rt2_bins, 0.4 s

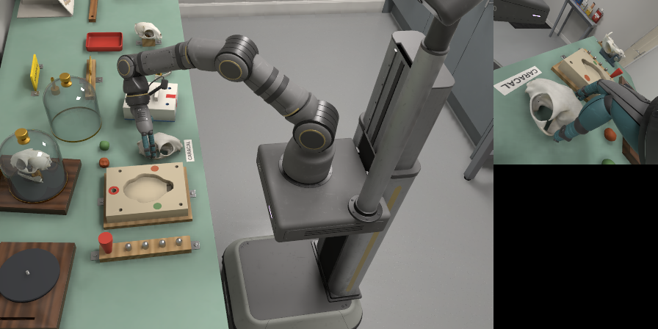R 476 -135 35, -8 0 -100, -1 100 0, 73, tips 13 -2 105, 20 82 106, 5 84 106. Base. Camera 456 855 1079, -17 -64 -75, -98 17 8

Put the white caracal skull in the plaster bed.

0 128 128 127 128 128 128 37 128 131 128 129 127 128 128 124 128 128 128 128
